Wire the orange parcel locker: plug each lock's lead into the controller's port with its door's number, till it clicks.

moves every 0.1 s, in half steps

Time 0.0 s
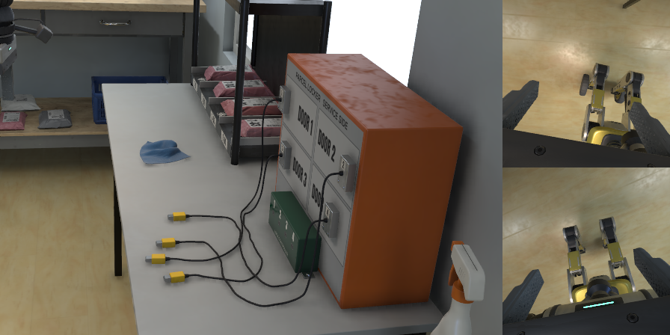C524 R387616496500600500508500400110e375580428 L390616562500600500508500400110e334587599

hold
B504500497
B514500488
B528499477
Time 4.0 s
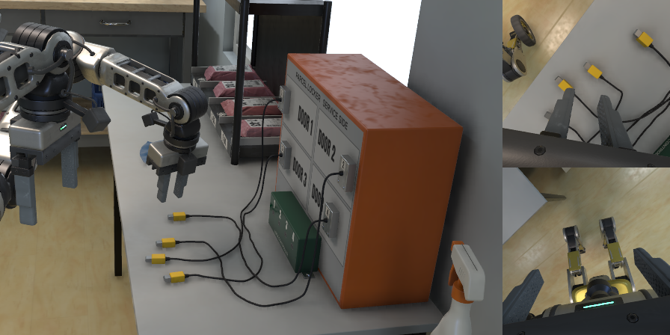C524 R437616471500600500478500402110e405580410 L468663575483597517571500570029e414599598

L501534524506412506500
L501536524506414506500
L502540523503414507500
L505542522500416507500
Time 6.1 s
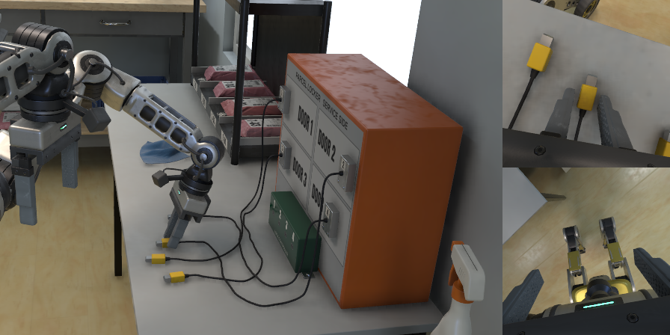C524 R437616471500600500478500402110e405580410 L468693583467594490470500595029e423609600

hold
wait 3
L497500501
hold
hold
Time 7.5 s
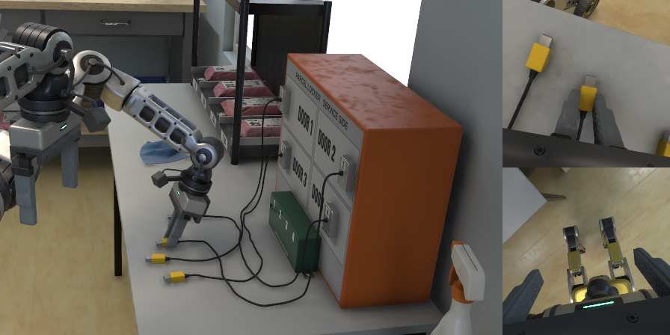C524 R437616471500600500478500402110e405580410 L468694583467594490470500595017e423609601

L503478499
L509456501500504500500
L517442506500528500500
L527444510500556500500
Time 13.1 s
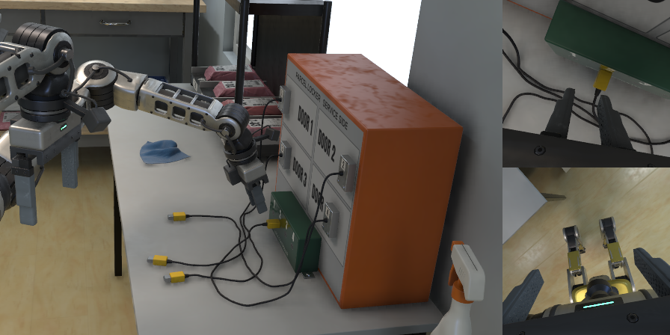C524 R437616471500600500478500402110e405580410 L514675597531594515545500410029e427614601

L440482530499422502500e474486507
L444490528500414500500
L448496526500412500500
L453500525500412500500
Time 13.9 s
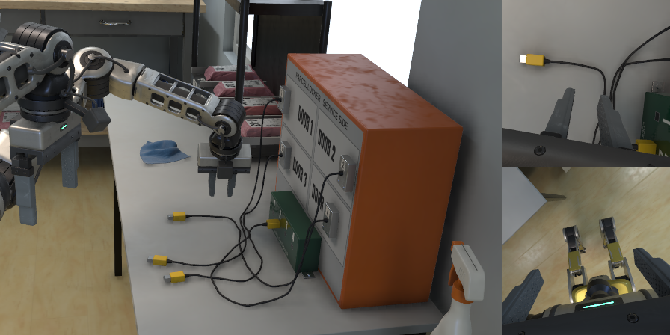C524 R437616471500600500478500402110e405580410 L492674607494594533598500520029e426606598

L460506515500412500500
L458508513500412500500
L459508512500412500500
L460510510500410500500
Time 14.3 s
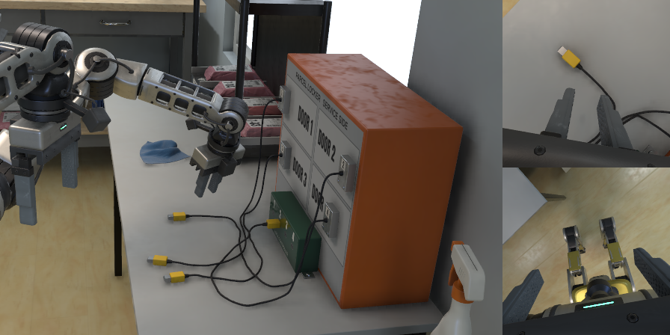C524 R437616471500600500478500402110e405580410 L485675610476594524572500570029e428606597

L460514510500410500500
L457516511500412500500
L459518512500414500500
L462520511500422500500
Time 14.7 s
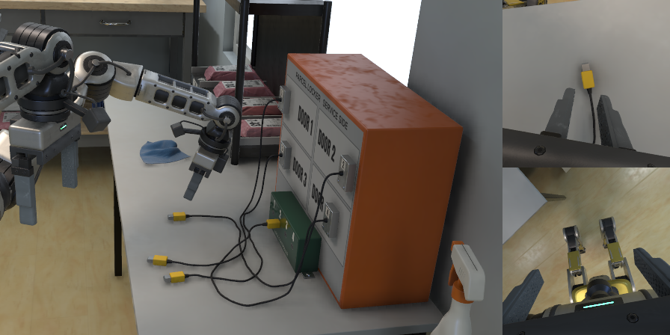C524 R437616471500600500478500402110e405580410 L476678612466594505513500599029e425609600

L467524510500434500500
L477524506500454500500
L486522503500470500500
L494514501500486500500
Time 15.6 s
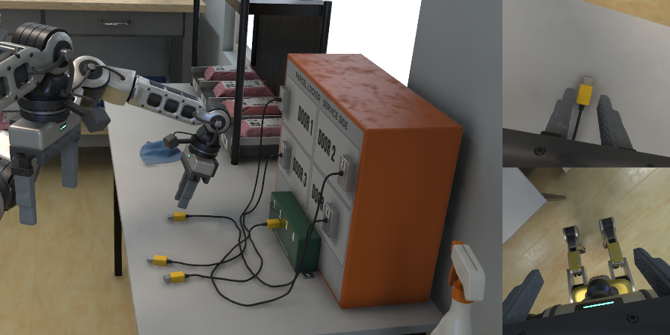C524 R437616471500600500478500402110e405580410 L470685613467594491474500596029e421612603

L500542500
L500536500500498500500
L503526499
L502518501
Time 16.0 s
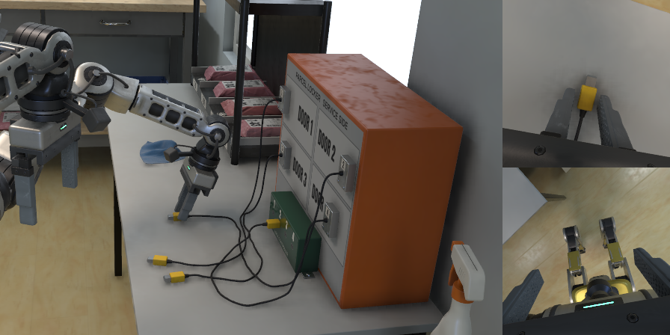C524 R437616471500600500478500402110e405580410 L471693613467594490472500596029e422616604

L500510500
hold
hold
hold
L500500500500500500471
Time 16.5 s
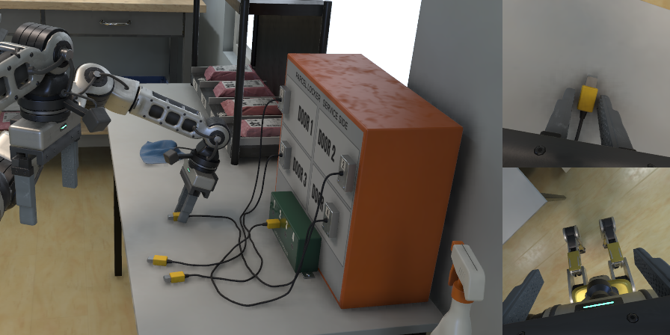C524 R437616471500600500478500402110e405580410 L471694613467594490472500596029e423616604

hold
hold
hold
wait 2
L504478498
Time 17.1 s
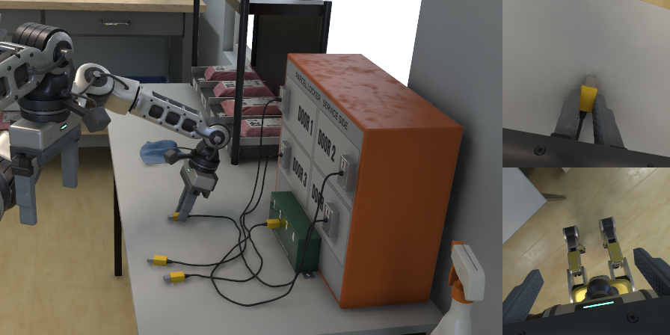C524 R437616471500600500478500402110e405580410 L471694613467594490472500596017e423616604

L508456491500506500500
L520444480500528500500
L531446470500552500500
L540456464502572501500
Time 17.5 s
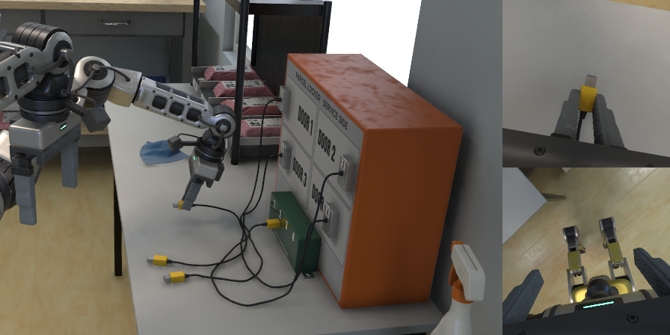C524 R437616471500600500478500402110e405580410 L475684610466594497492500600017e425611601

L542468460500584500500
L542480460500590500500
L542488465500592500500
L541492467500592500500
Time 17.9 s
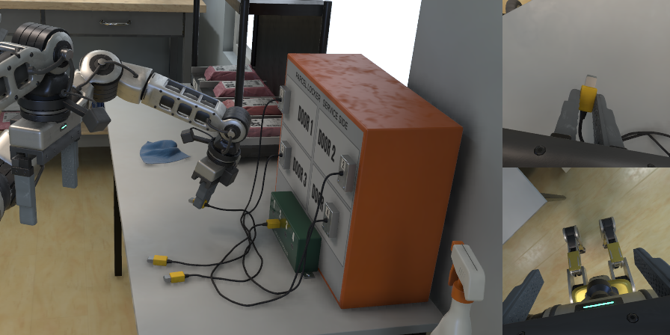C524 R437616471500600500478500402110e405580410 L484679601471594519554500584017e430606595

L541492467500592500500
L538494467500592500500
L538496467500592500500
L539498466498592499500
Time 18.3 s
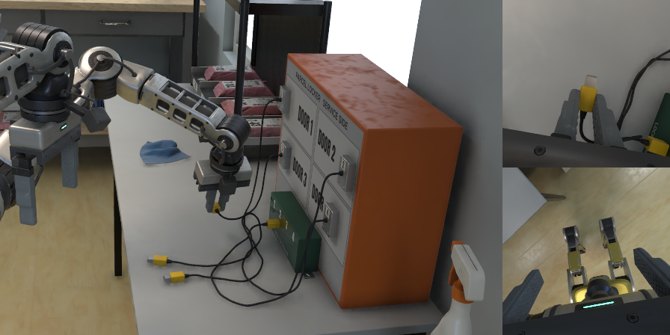C524 R437616471500600500478500402110e405580410 L491677595487594532593500538017e431604593

L541498462497592501500
L540500459500592500500
L540502459500592500500
L543502456500592500500
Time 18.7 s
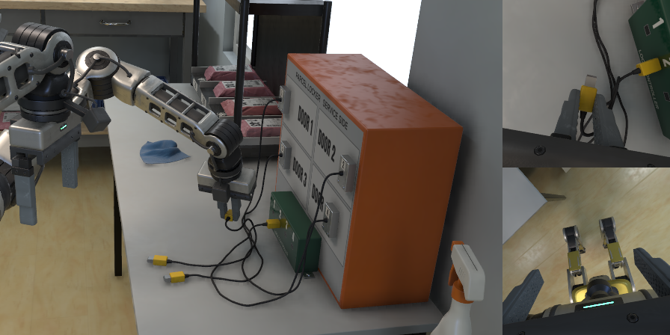C524 R437616471500600500478500402110e405580410 L501677586513594532593500462017e430605595

L545504453500592500500
L551508447500590500500
L555512445500586500500
L556518450500572500500
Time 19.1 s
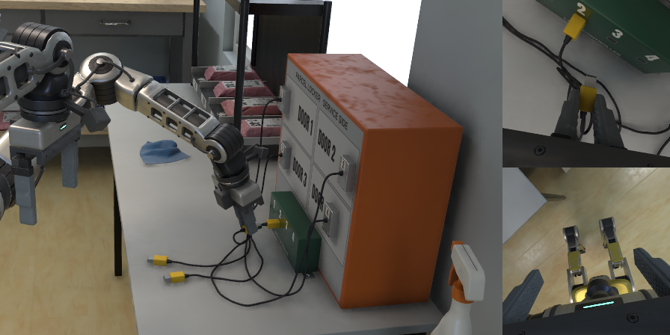C524 R437616471500600500478500402110e405580410 L510678576529594519556500417017e432608595

L553522458500556500500
L545524474500532500500
L533522490
L517512499
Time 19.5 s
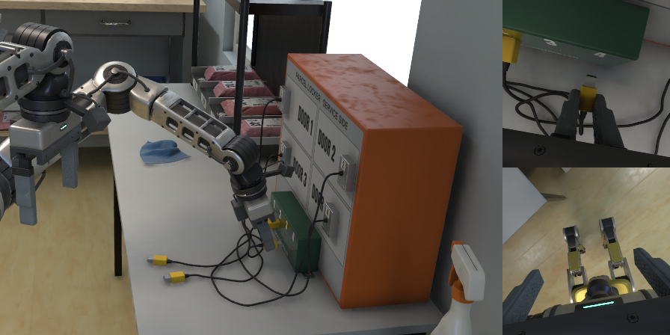C524 R437616471500600500478500402110e405580410 L521684569533594509525500403017e440611591

hold
L500500500
hold
hold
hold
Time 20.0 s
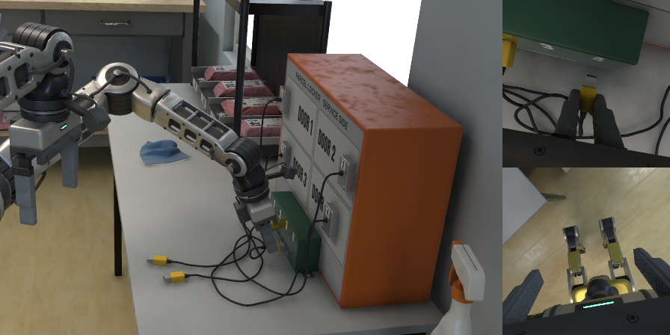C524 R437616471500600500478500402110e405580410 L522684569533594508525500403017e440611590

L508502503
L516504505
L520502506
L518500505
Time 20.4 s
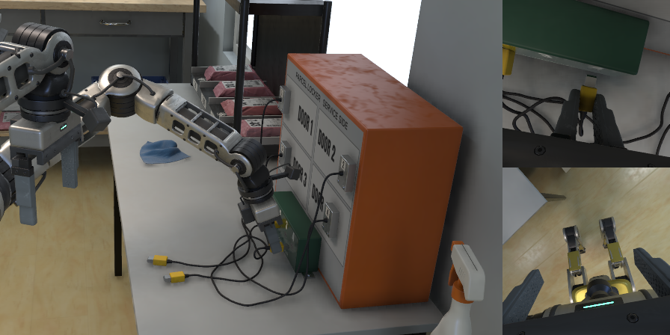C524 R437616471500600500478500402110e405580410 L525685570533594508525500403017e442612589

L518500505
L523500505
L528500508
L530500510
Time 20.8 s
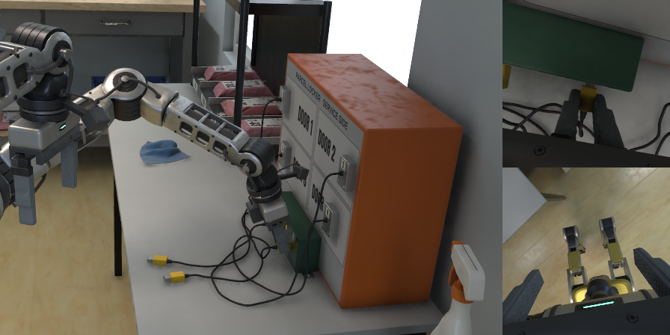C524 R437616471500600500478500402110e405580410 L529685570532594508525500403017e445613586

L528500508
L523500508
hold
L519500507
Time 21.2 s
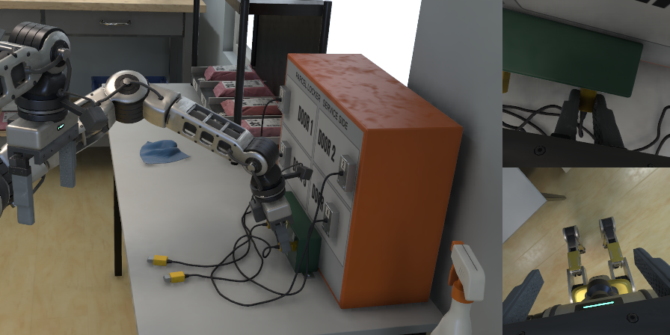C524 R437615471500600500478500402110e405580410 L529685570530595508524500403017e446613585

L508500505
L499500502
L496500500
hold
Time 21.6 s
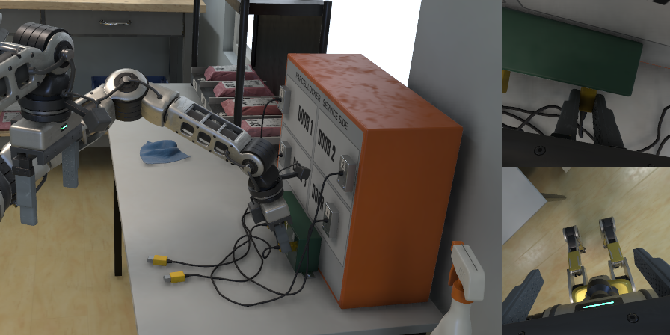C524 R438616472500600500478500402110e405580410 L529685570533594508525500403017e445613587

hold
L497498501500500500512
hold
hold
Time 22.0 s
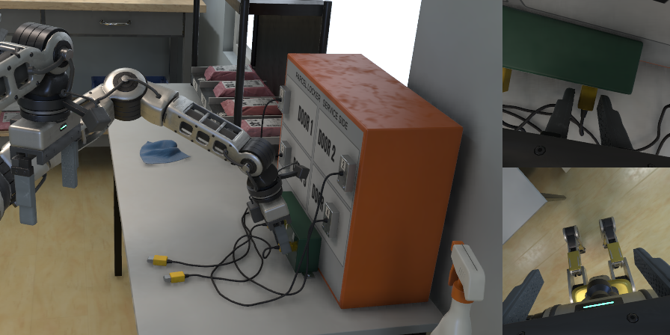C524 R437616471500600500478500402110e405580410 L529685570533594508525500403029e445613587

hold
L498498499
L491482496
L480464494500496500500
L464454489500478500500e475476510
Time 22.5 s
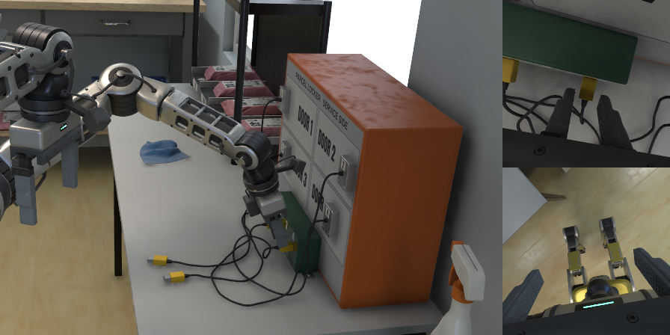C524 R437616471500600500478500402110e405580410 L527681570533594509526500403029e442611588

L448458485500456500500
L440470483500434500500
L439482484500418500500
L445490486500410500500e504468467
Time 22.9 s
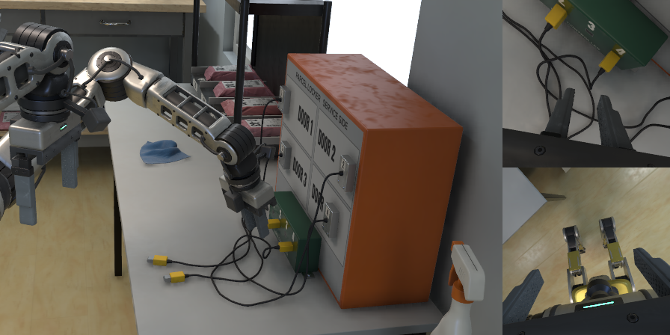C524 R437616471500600500478500402110e405580410 L513674566525594525571500430029e438602586

L448496488499408502500e513486473
L451500487499408502500e518504483
L454502487500408500500e520510487
L457504486500408500500e520514491
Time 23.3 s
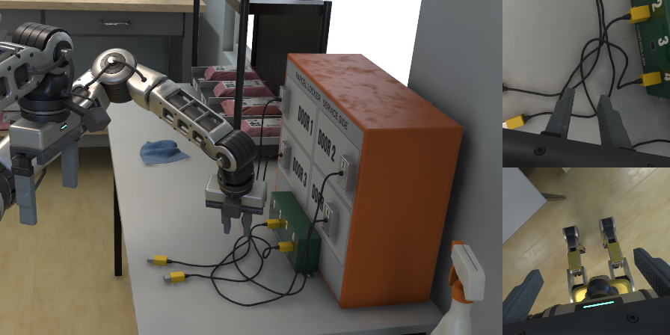C524 R437616471500600500478500402110e405580410 L504673564506594534598500482029e442602581

L458506485498408499500e516508489
L458506485498408499500e510502488
L458506485500408500500e508498488
L459508483500408500500e504498493
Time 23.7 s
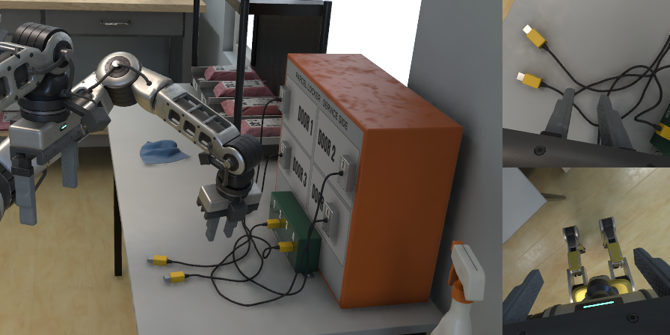C524 R437616471500600500478500402110e405580410 L494675560481594528583500556029e444602579

L460508481500408500500e499500502
L461510480500408500500
L459512478500408500500
L457514477500410500500
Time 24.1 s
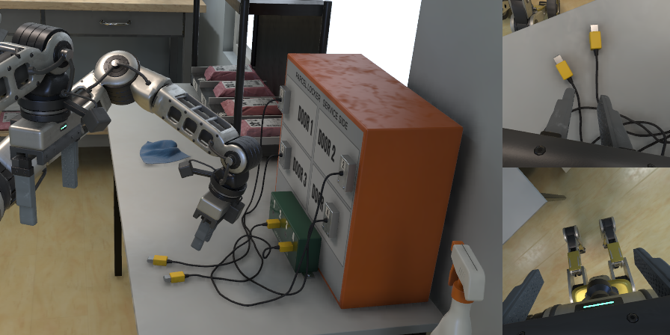C524 R437616471500600500478500402110e405580410 L485677555467594510529500596029e443602581

L460516477498410499500
L462520478498418499500
L467524481500430500500
L477524488500450500500
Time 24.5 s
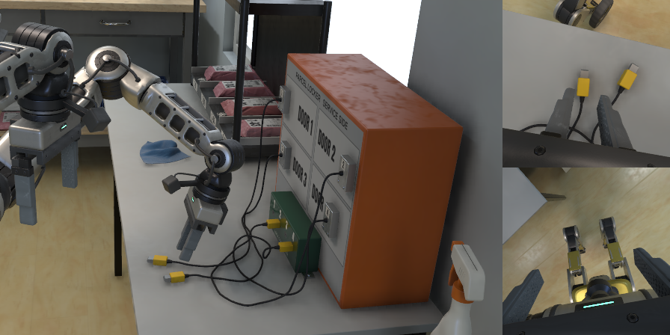C524 R437616472500600500478500402110e405580410 L478681551467594492477500597029e437602587

L488522492499468502500
L495514497
L498506499502496501500
L500500500
